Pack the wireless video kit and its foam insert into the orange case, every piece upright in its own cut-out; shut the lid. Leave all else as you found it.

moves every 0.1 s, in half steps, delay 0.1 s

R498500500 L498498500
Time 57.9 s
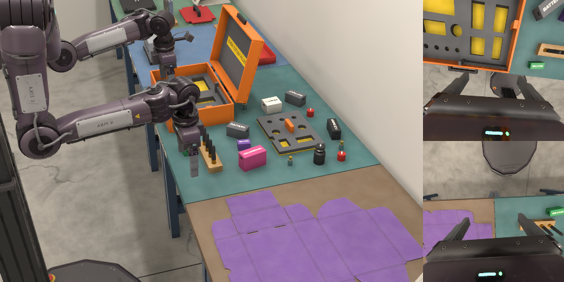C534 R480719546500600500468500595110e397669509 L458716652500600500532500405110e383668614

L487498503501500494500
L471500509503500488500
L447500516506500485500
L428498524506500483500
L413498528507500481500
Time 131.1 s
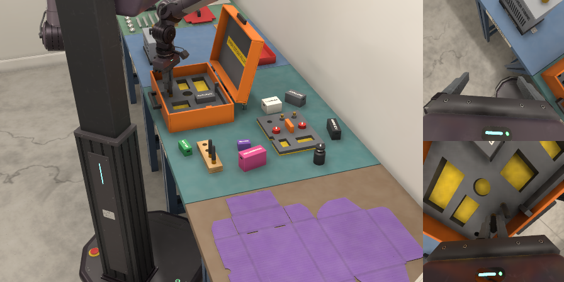C534 R454743696500600500451500413012e515637673 L382716740514594531591500459110e378665641

R500504498500500500510
R500504498500500500509
hold
hold
hold
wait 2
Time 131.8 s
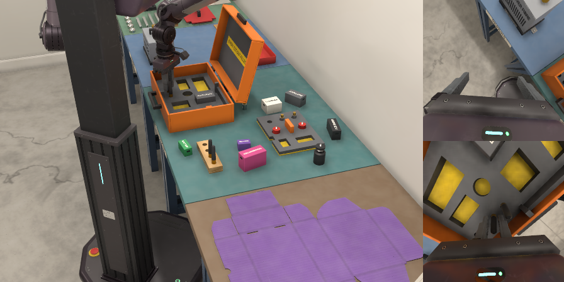C534 R454743697500600500451500413021e515638673 L382716741514594531591500459110e378665641

R501498496
hold
hold
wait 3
R500478498
R501454496
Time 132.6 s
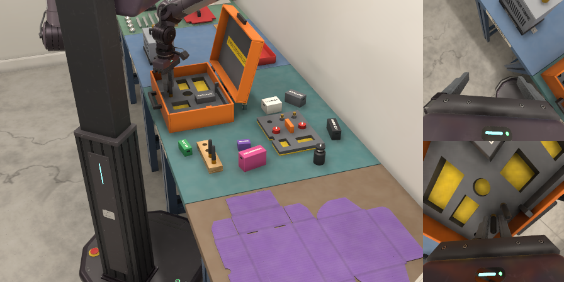C534 R454743696500600500451500413021e515637673 L382716741514594531591500459110e378665641

R503432495500504500500
R510422486500510500540e531470501
R531436458500518500540e550474481
R554460429500524500540e569482455
R566480413500526500540e575490436
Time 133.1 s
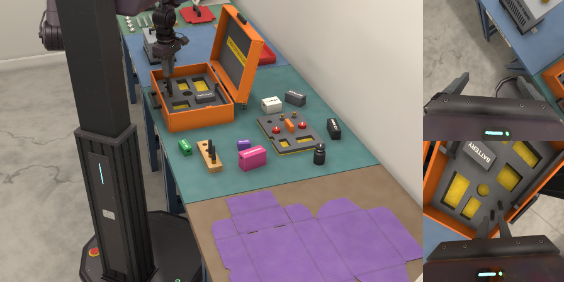C534 R457727692500600500445500417023e523632672 L382716741514594531591500459110e377665641

R570494408500526500540e573490427
R568500407500528500534
R567500409500528500500
R567500411500526500500
R567500411500526500500
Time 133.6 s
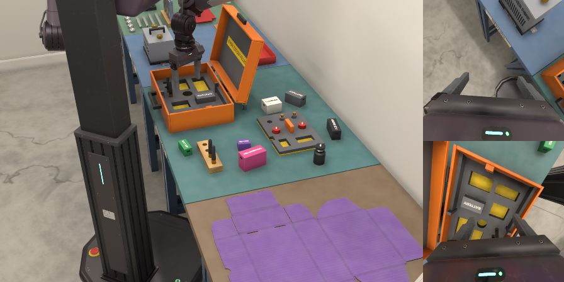C534 R475724668500600501425500434086e543628650 L383716740514594531591500459110e377665641

R565500409498528500500e550454387
R567500411500528500500e535444381
R570500416500526500500
R574500417500526500500
R580500425500528500500
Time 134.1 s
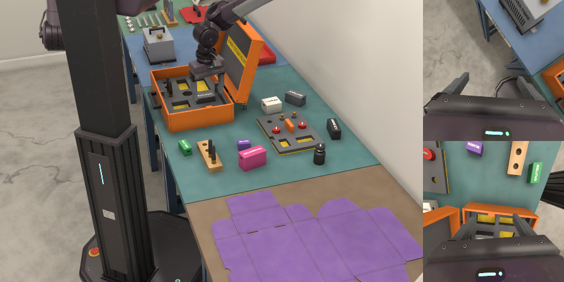C534 R496724642500600500410500457086e555611609 L383716740514594531591500459110e377665641

R586500434500528500500
R595498449500526500500
R602498463500526500500
R607500483500528500500
R607500499500528498500
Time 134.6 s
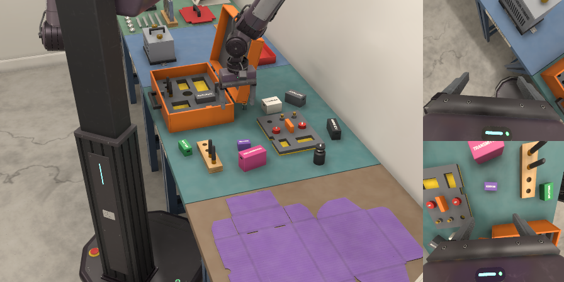C534 R519724628500600500402500479086e551597589 L383716740514594531591500459110e377665641

R606498513500528498500
R603498527500526500500
R599498542500526500500
R592498553500528500500
R583498567498528500500
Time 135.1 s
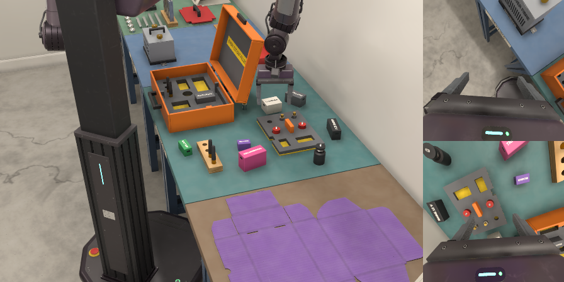C534 R548725633500600501400500505086e550595588 L383716740514594531591500459110e377665641

R571498579499526498500
R554498591500526498500
R540498598500528500500
R527500603500528500500
R518506605500526498500e509532591
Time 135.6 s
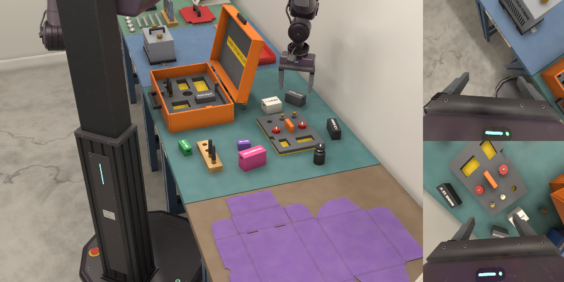C534 R568725659499600500406499534086e556605608 L383716740514594531591500459110e377665641

R514522602500526498500e503534599
R513538592500526498500
R507554563500526500500
R504560536500528500500
R501552513500528498500
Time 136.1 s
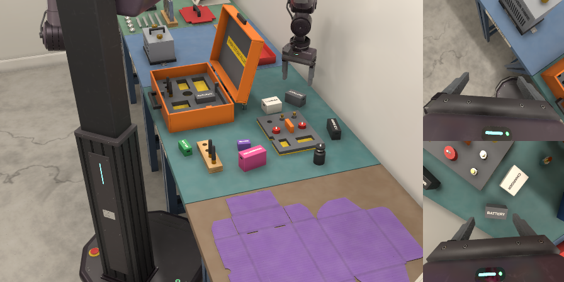C534 R571735683499600500417499556086e554617631 L383716741514594531591500459110e378665641

R498536501500524498500
R499518498500514498500
R499504498
hold
R498496500500500500500
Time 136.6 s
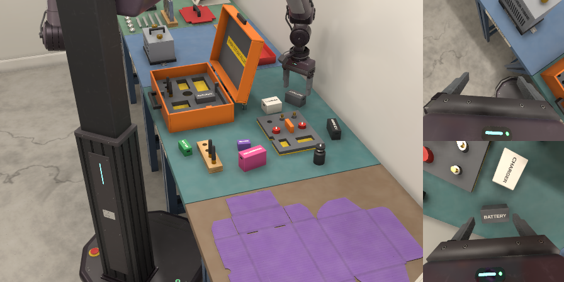C534 R572742683500600500427500568086e552620633 L383716740514594531591500459110e378665641

hold
hold
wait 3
R496498499
R494498501
hold
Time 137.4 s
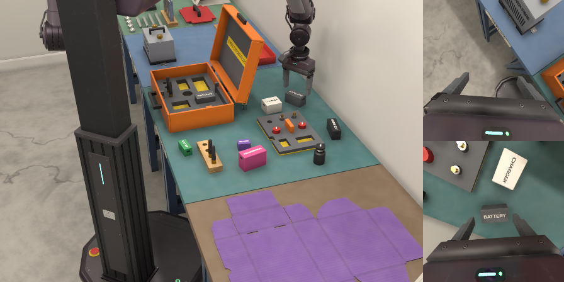C534 R572742684500600500427500568086e552620633 L383716740514594531591500459110e378665641

hold
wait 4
R496504499
R494514499
R494524499
R496528499
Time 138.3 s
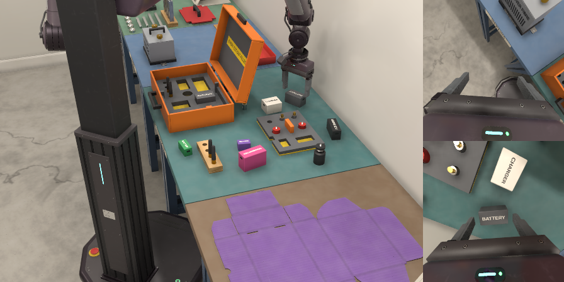C534 R571745684500600500427500568086e551621634 L383716740514594531591500459110e378665641

R498524501
R498518500
hold
R499500498
R499498498502500500460
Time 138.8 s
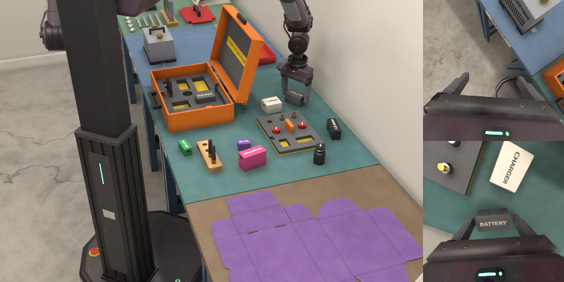C534 R571750684500600500427500568086e549626637 L383716740514594531591500459110e378665641

R499498498502500500460
R498498500500500500460
hold
R496496499500500498460
R496496499500500498460
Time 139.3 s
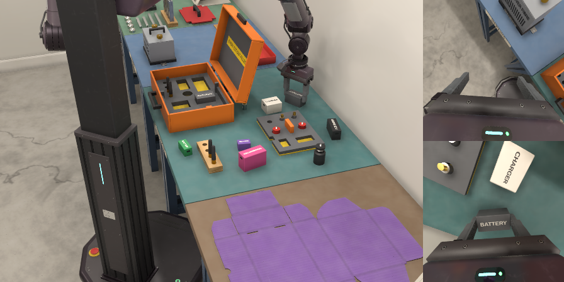C534 R571750684500600500426500568070e549626637 L383716740514594531591500459110e378665641

R498498500500500500490
R498498500500500500490
R499496498500500500490
hold
hold
hold
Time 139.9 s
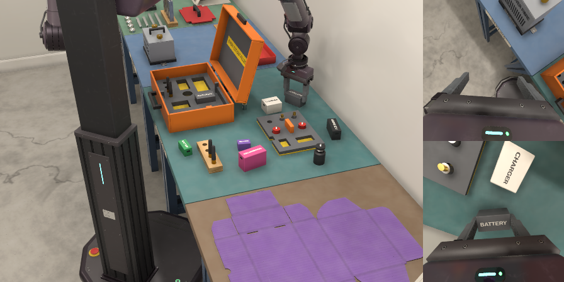C534 R571750684500600500426500568069e549626637 L383716740514594531591500459110e378665641

hold
R496478499500496500500
R497456495500490500500
R496434485500486498500
R491424467500482500500e527444447
R489428442500478500500e524444434
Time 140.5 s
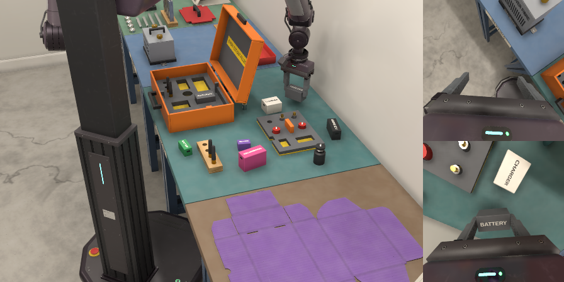C534 R570740682500600501421500561069e554616628 L383716740514594531591500459110e377665641

R485444416500478500500e516450417
R481466399500478500500e507458413
R480482396500478500500
R471492396500480500500
R462496400500480502500
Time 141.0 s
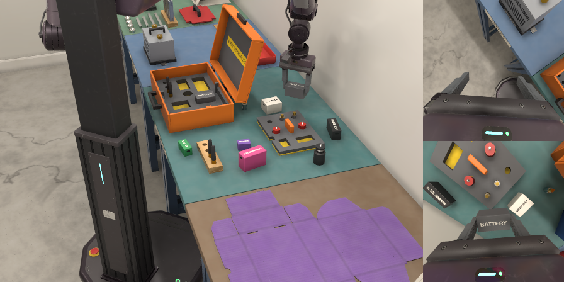C534 R567729660501600500411500545069e556606609 L383716740514594531591500459110e377665641

R448498409500478500500
R431498418500478500500
R416498428500480500500
R409498441500480500500
R403498452500478500500
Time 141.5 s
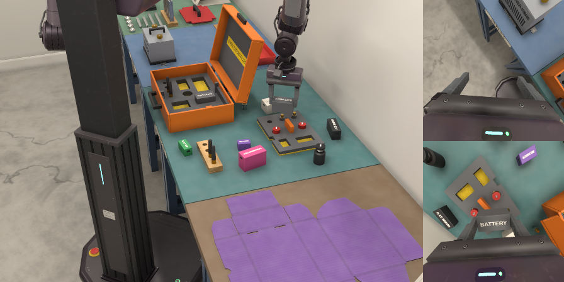C534 R552729636500600501404500527069e552598592 L383716740514594531591500459110e377665641

R398498463500478500500
R393498476500480502500
R392496488500480502500
R393494507500478500500
R397494525500478500500
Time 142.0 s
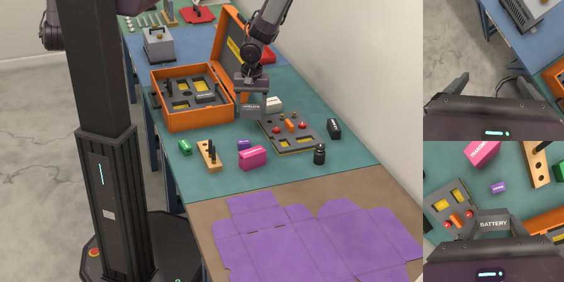C534 R524729628500600501400500507069e551598591 L383716740514594531591500459110e377665641

R410492550500480500500e516550561
R423490572500480500500
R440488588500478500500
R448488595500478500500
R454492596500480500500
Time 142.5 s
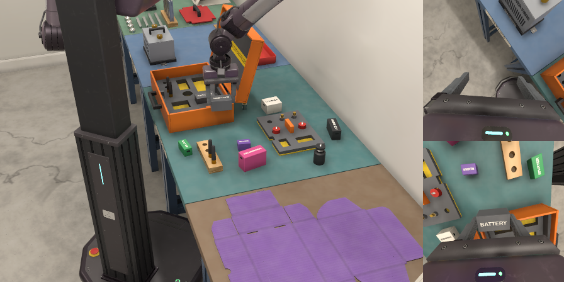C534 R501727643500600500401500486069e555612609 L383716740514594531591500459110e377665641

R459502587500480500500
R472528555500486500500e480538573
R489552520e482530541
R498552500e488522518
R501536496
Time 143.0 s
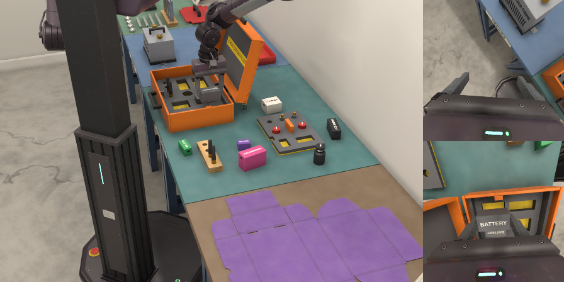C534 R493735662500600500404500472069e550625631 L383716741514594531591500459110e377665641

R500516498
hold
R499498498
R499498498500500498500
hold
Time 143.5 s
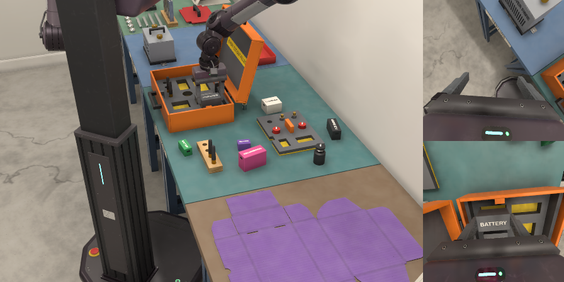C534 R493738661499600500404499473069e550626631 L383716740514594531591500459110e378665641

hold
hold
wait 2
R500500498
hold
hold
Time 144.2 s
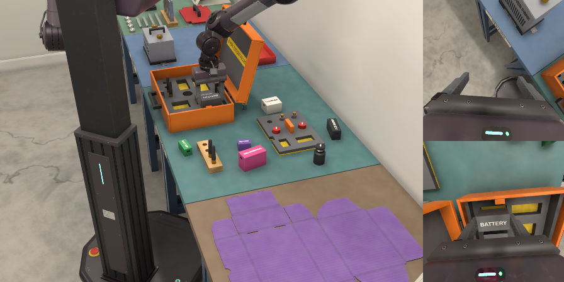C534 R493738661500600500404500473069e550626631 L383716740514594531591500459110e378665641

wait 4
R496500499
R496506499
R498514500
R499520498
R497526497
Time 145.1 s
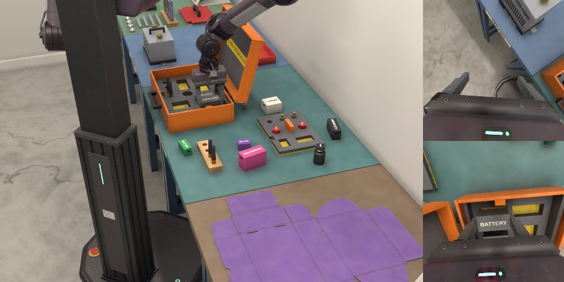C534 R493742661500600500404500473069e549628632 L383716740514594531591500459110e378665641

R499528498
R499522498
R498516500
R500512498
hold
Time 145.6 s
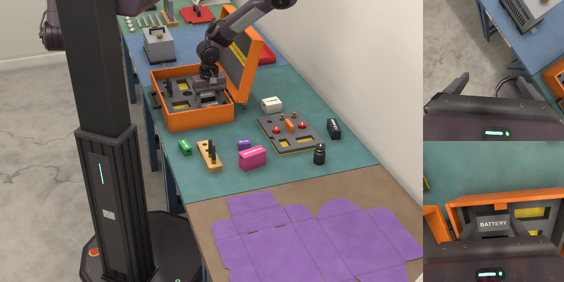C534 R493746661500600500404500472069e548630633 L383716740514594531591500459110e378665641

hold
R500504498
R500502498500500500510
R500500498
hold
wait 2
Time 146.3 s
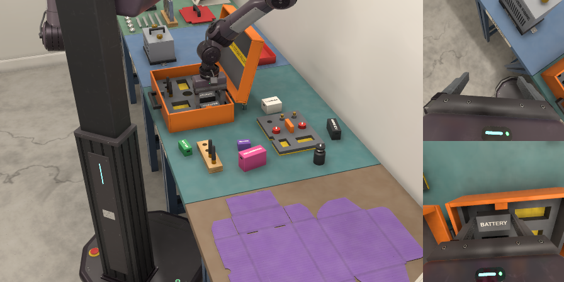C534 R493747661500600500404500472079e548630633 L383716740514594531591500459110e378665641

hold
R499482498
R499462498
R499444494
R501436480500500498460e517468481
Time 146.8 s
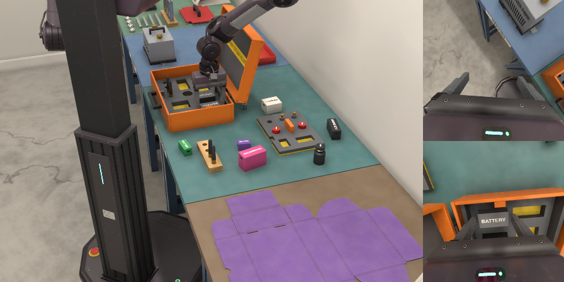C534 R493741661499600500404499472079e549628631 L383716740514594531591500459110e378665641

R499450446500502498460e519466463
R500472416500502500460
R500488399
R500494397500502500500
R500496397500502500463
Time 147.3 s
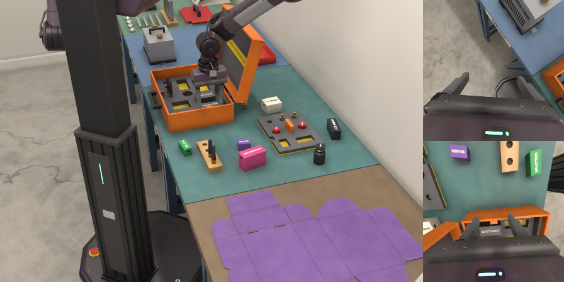C534 R493732639500600500403500474051e554618614 L383716740514594531591500459110e377665641

R500496399500502500500
R500496399500502500500e491466420
R500496399500502500500e488468429
R501496402502502500500e488470446
R500496407502502500500e490478463
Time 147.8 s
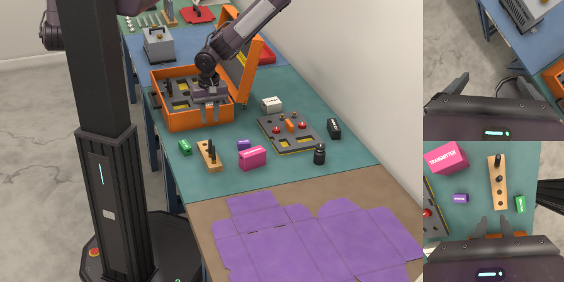C534 R494731612500600500403500476028e552609595 L383716740514594531591500459110e377665641

R501496418e493486478
R501498436500502498500e494494482
R499498454
R497498468500502500500
R499498485
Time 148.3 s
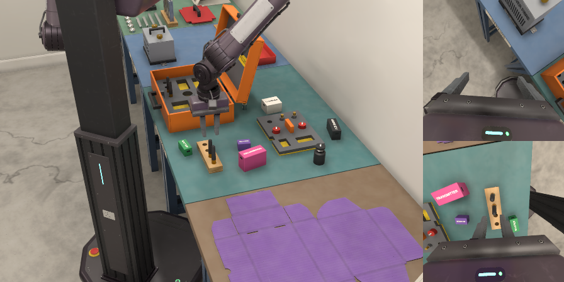C534 R494730596500600500403500477028e550607591 L383716740514594531591500459110e377665641

hold
hold
R496500499
hold
hold
hold
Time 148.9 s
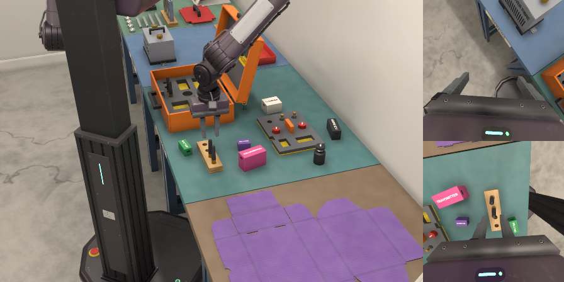C534 R494730595500600500403500478028e550607590 L383716740514594531591500459110e377665641

hold
hold
hold
hold
R498500501
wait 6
R497508497
R497518497500502500500
R496530499
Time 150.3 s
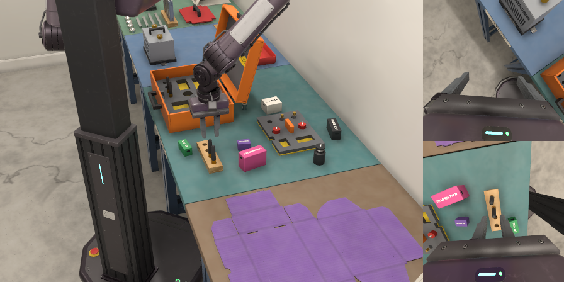C534 R494731595500600500403500478028e550608590 L383716740514594531591500459110e377665641

R496538499
R498542500
R498540500
R498534500
R499524498
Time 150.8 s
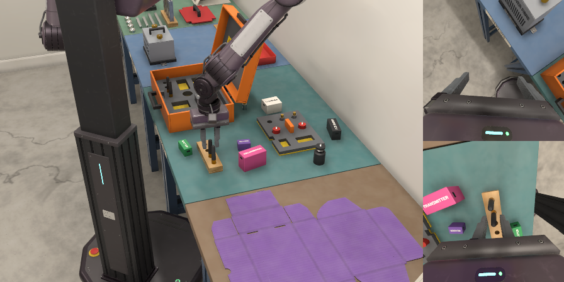C534 R494741595500600500402500478028e549617593 L383716740514594531591500459110e377665641

R499512498
hold
hold
R498500500500500498472
hold
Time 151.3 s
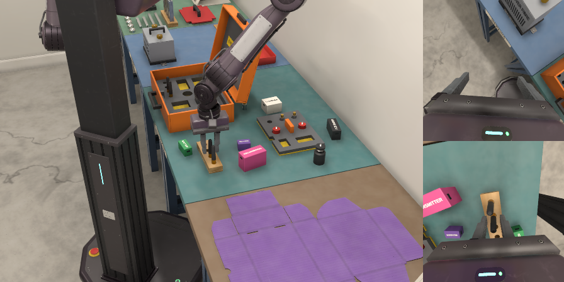C534 R494745595500600500402500478028e548620594 L383716740514594531591500459110e377665641

hold
R498498500
hold
hold
hold
hold
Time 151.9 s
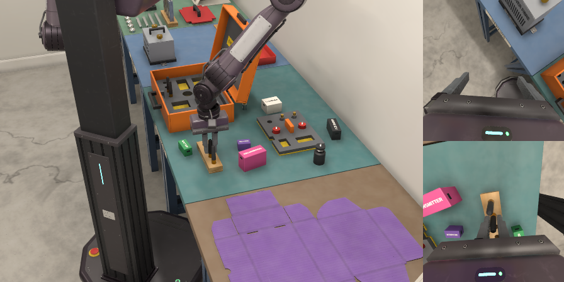C534 R494745595500600500402500478013e548620594 L383716740514594531591500459110e377665641

hold
hold
R498480500
R498458500
R497438503
R499424514
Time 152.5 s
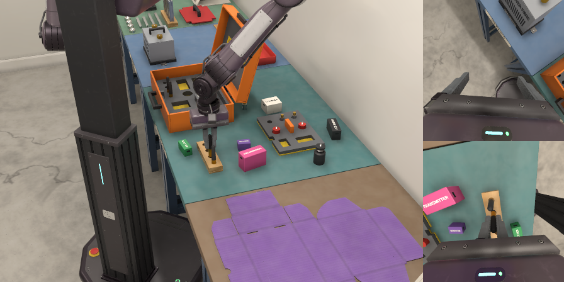C534 R494737595500600500402500478012e549613592 L383716740514594531591500459110e377665641

R500418535
R499422557
R499442580
R499466597500500502500
R496484602
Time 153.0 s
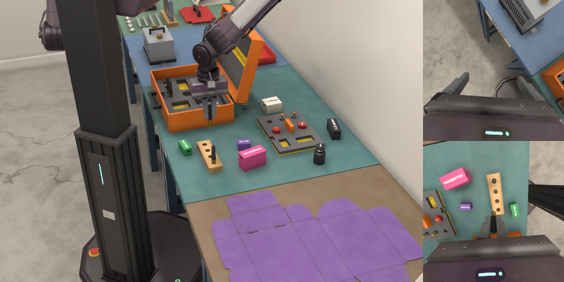C534 R494719613500600500402500478012e551599589 L383716740514594531591500459110e377665641

R494494601
R488498602
R480500600
R470500598e501592599
R465498594e491588613
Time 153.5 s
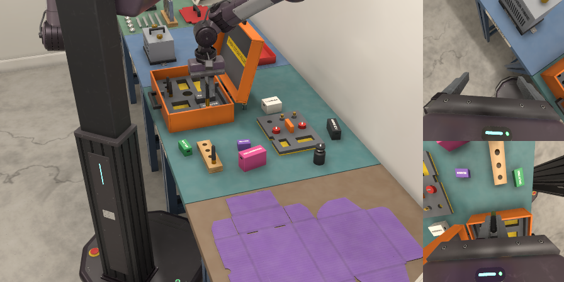C534 R491719639499600500402499478012e553613600 L383716740514594531591500459110e377665641

R459498593500500498500e476580616
R452500589
R444500587e458556622
R441498584e457528636
R441498584e454500639
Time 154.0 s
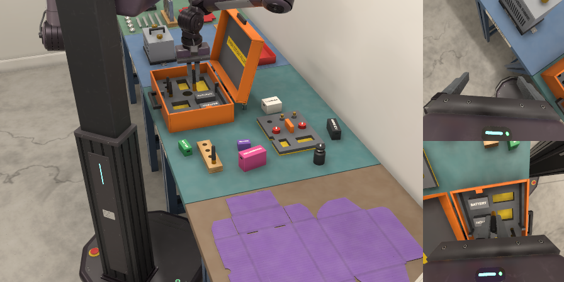C534 R478719665500600501402500478012e546633632 L383716740514594531591500459110e377665641

R441498584e449480634
R439498584e443470624
R439498584e436462612
R441500584e432468593
R441502584e432486570
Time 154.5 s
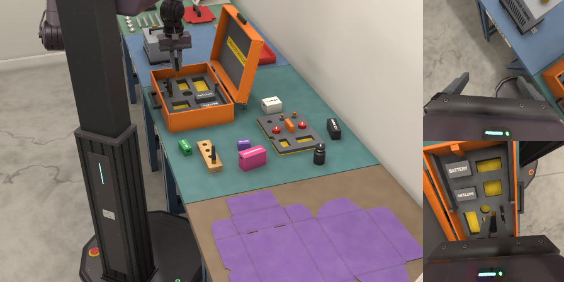C534 R462719689500600500402500478012e531628667 L383716741514594531591500459110e377665641

R444516577e431504549
R453534567
R472552539
R491560510
R503550497
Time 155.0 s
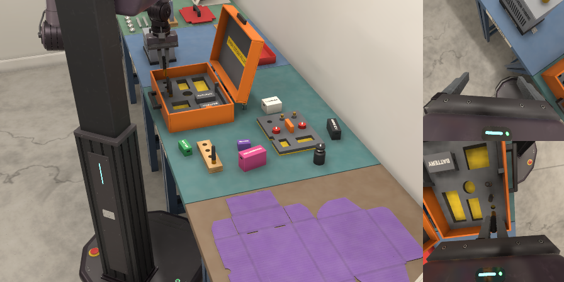C534 R450729706500600500402500478012e513631679 L382716741514594531591500459110e377665641

R505534495
R501518496e496514493
Re497510495
hold
hold
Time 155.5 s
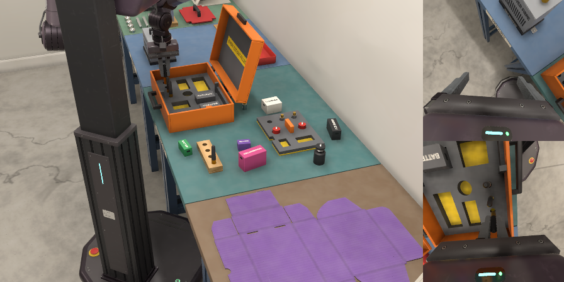C534 R450734705500600500402500478012e512634677 L382716740514594531591500459110e377665641

hold
hold
R505498497
R505498495
hold
hold
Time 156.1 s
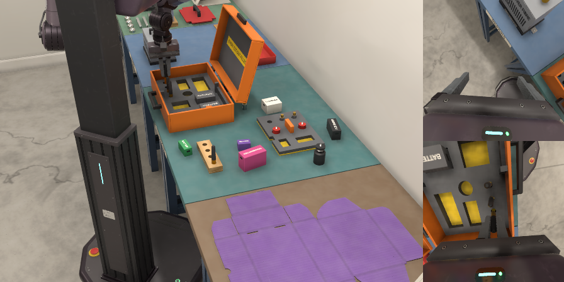C534 R451734705500600500402500478012e512634677 L382716741514594531591500459110e377665641

R500498498
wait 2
R500508498
R500518498
R501522496
R501520496
R500522498
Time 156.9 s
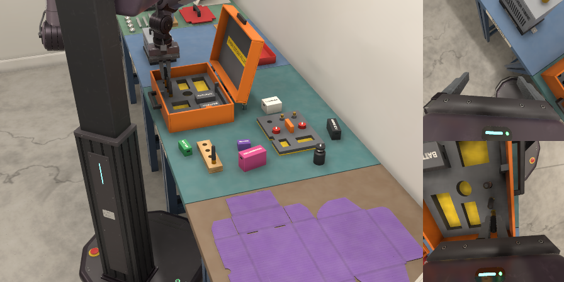C534 R451738705500600500402500478012e511635677 L382716741514594531591500459110e377665641

R500522498
R501516496
R500510498500500500500
R500506498
hold
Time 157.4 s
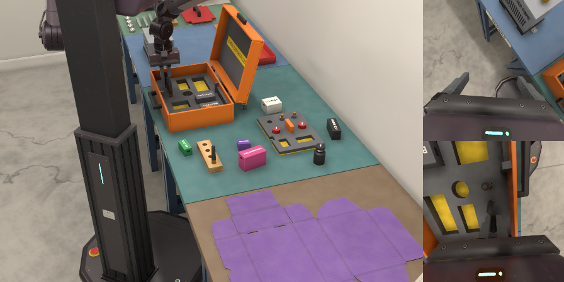C534 R451743705500600500402500478012e509637676 L382716741514594531591500459110e377665641

hold
R501502496500500500510
R501502496500500500509
hold
hold
R500498498
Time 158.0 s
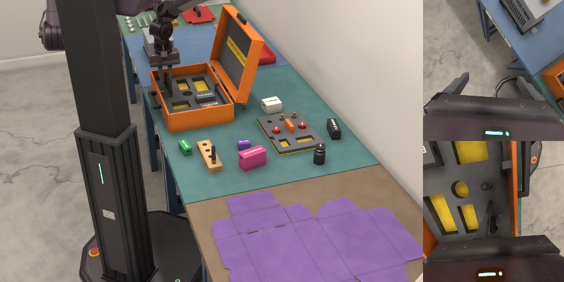C534 R451743705500600500402500478021e509638676 L382716741514594531591500459110e377665641

hold
hold
hold
hold
hold
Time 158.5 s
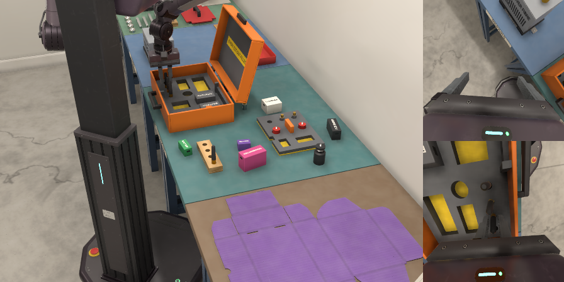C534 R451743705500600500402500478021e509638676 L382716741514594531591500459110e377665641

hold
hold
hold
hold
R500480498500500500523
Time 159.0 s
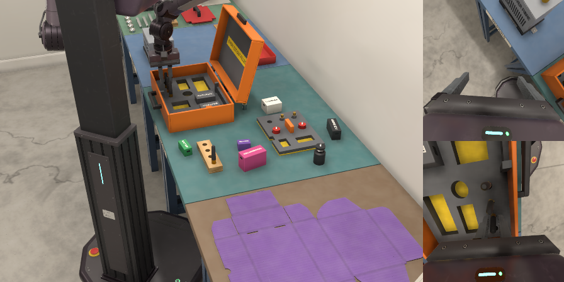C534 R451743705500600500402500478021e509638676 L382716741514594531591500459110e377665641

R500456498
R500434498e520472511
R504424493e526466510
R523440466500498500500
R545468435500496500500
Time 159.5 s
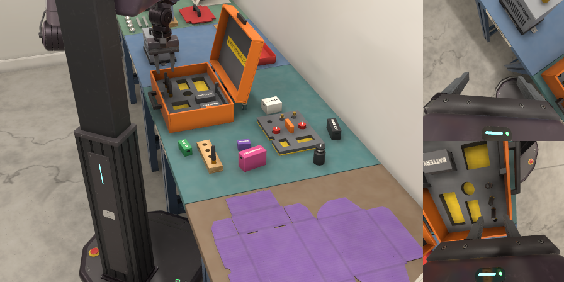C534 R451728704500600500402500478044e514632678 L382716741514594531591500459110e377665641

R558492415500496500500
R561506408500494500500
R562514406498494500500e565492444
R561514410498496500500e562488439
R560512412500496500500e562484431
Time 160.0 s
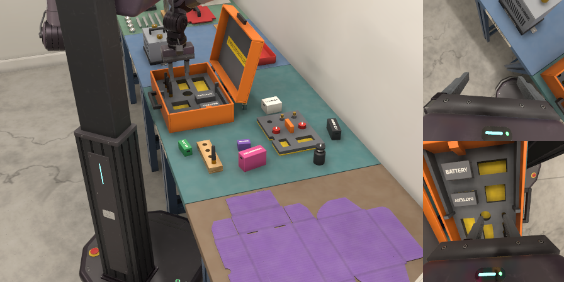C534 R467728681500600500404500474044e532630665 L383716740514594531591500459110e377665641

R559512409500494500500e559482426
R557512407500494500500e556478421
R556510406500494500500e551474416
R548510403500496500500
R538510400500496500500e535480391
